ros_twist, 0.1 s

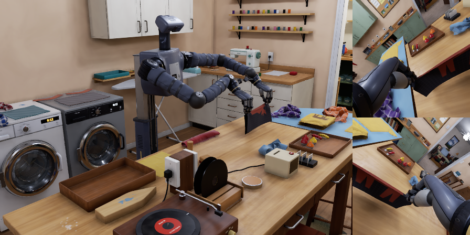R 568 79 162, 14 -3 -99, 97 -20 14, 0, tips 15 42 125, 22 49 125, 5 50 126, -13 47 122, -28 49 109. L 619 320 161, 14 -3 -99, -97 20 -15, 0, tips 12 -46 123, 22 -52 126, 1 -52 126, -12 -47 122, -28 -49 109. Base. Camera 1101 -1812 734, -45 84 -30, 88 47 -2

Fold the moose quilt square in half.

right_twist: {linear: {x: -0.050, y: 0.008, z: -0.051}, angular: {x: -0.03, y: -0.12, z: 0.00}}
right_gripper: {position: 0.000}
right_thumb: {thumb_x: 0.000, thumb_y: 0.000, thumb_z: 0.000}
right_index: {index_x: 0.000, index_y: 0.000, index_z: 0.000}
right_middle: {middle_x: 0.000, middle_y: 0.000, middle_z: 0.000}
right_ring: {ring_x: 0.000, ring_y: 0.000, ring_z: 0.000}
right_little: {little_x: 0.000, little_y: 0.000, little_z: 0.000}
left_twist: {linear: {x: -0.051, y: 0.012, z: -0.048}, angular: {x: 0.01, y: -0.09, z: 0.01}}
left_gripper: {position: 0.000}
left_thumb: {thumb_x: 0.000, thumb_y: 0.000, thumb_z: 0.000}
left_index: {index_x: 0.000, index_y: 0.000, index_z: 0.000}
left_middle: {middle_x: 0.000, middle_y: 0.000, middle_z: 0.000}
left_ring: {ring_x: 0.000, ring_y: 0.000, ring_z: 0.000}
left_little: {little_x: 0.000, little_y: 0.000, little_z: 0.000}
cmd_vel: {linear: {x: 0.000, y: 0.000}, angular: {z: 0.00}}
